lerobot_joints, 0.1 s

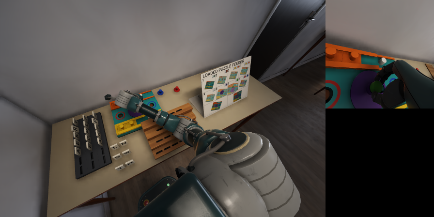R joints 29 18 -34 90 -5 -94 71, 593 -155 76, 0 1 -100, 72 -69 0, 24, tips 16 27 124, 24 66 126, 7 66 125, -10 41 57, -21 40 52. Torso joints 763. Base. Head -34 54. Camera 115 -43 694, 48 -33 -82, -57 -82 0
{"j1.pos": 29.5, "j2.pos": 17.7, "j3.pos": -34.0, "j4.pos": 89.9, "j5.pos": -5.2, "j6.pos": -94.1, "j7.pos": 71.4, "grip.pos": 25, "thumb_x.pos": 16.1, "thumb_y.pos": 27.1, "thumb_z.pos": 124.0, "index_x.pos": 24.5, "index_y.pos": 65.7, "index_z.pos": 125.9, "middle_x.pos": 6.9, "middle_y.pos": 66.4, "middle_z.pos": 125.0, "ring_x.pos": -9.7, "ring_y.pos": 40.5, "ring_z.pos": 57.3, "little_x.pos": -21.3, "little_y.pos": 40.4, "little_z.pos": 52.0, "t1.pos": 763.3, "forward.pos": 0.0, "left.pos": 0.0, "turn_left.pos": 0.0, "pan.pos": -34.5, "tilt.pos": 54.5}

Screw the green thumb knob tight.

{"j1.pos": 31.6, "j2.pos": 13.3, "j3.pos": -33.5, "j4.pos": 85.2, "j5.pos": -10.5, "j6.pos": -102.0, "j7.pos": 80.9, "grip.pos": 9, "thumb_x.pos": 15.8, "thumb_y.pos": 32.4, "thumb_z.pos": 122.8, "index_x.pos": 23.3, "index_y.pos": 60.2, "index_z.pos": 124.3, "middle_x.pos": 6.0, "middle_y.pos": 63.1, "middle_z.pos": 124.3, "ring_x.pos": -10.2, "ring_y.pos": 42.6, "ring_z.pos": 56.9, "little_x.pos": -21.0, "little_y.pos": 40.5, "little_z.pos": 52.0, "t1.pos": 763.0, "forward.pos": -0.1, "left.pos": 0.0, "turn_left.pos": 0.0, "pan.pos": -34.4, "tilt.pos": 54.5}
